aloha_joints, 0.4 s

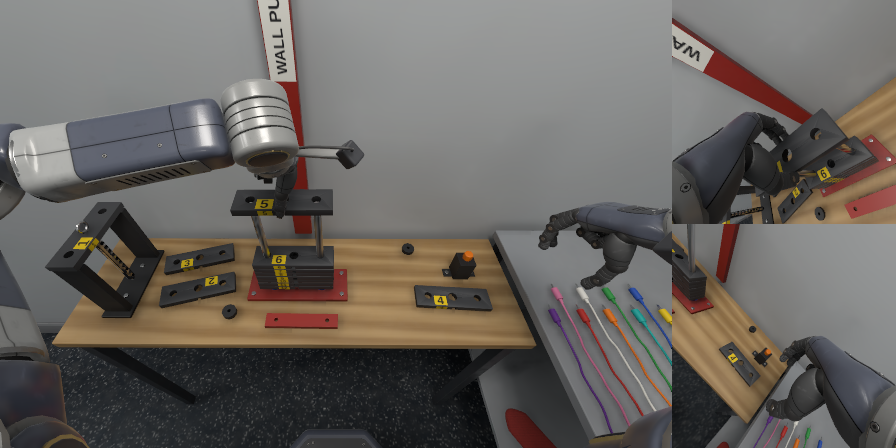R joints 89 64 -49 116 81 -99 -2, 372 -366 1050, 0 1 -100, 96 27 0, 62, tips 15 8 124, 23 85 126, 6 86 125, -10 40 66, -22 39 59. L joints 30 105 -81 104 68 -93 71, 495 95 1070, 1 16 -99, -100 -1 -2, 49, tips 14 -15 124, 24 -79 125, 6 -79 126, -10 -43 56, -22 -42 51. Torso joints 562. Base. Head 0 48. Camera 113 -1 1422, 67 0 -74, 0 -100 0
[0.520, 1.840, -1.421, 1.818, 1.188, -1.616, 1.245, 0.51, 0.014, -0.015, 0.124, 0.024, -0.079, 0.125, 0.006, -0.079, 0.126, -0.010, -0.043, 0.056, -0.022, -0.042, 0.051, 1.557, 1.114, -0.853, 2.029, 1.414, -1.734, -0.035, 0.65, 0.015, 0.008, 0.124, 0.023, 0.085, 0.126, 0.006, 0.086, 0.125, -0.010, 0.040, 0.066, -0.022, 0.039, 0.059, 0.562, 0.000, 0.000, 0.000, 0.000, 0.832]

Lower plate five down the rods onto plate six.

[0.515, 1.792, -1.500, 1.848, 1.120, -1.574, 1.297, 0.35, 0.017, -0.055, 0.113, 0.022, -0.059, 0.121, 0.006, -0.059, 0.120, -0.010, -0.044, 0.056, -0.022, -0.041, 0.051, 1.559, 1.113, -0.852, 2.030, 1.415, -1.734, -0.036, 0.65, 0.015, 0.008, 0.124, 0.024, 0.085, 0.125, 0.006, 0.086, 0.125, -0.010, 0.040, 0.066, -0.021, 0.039, 0.060, 0.562, 0.000, 0.000, 0.000, 0.002, 0.832]
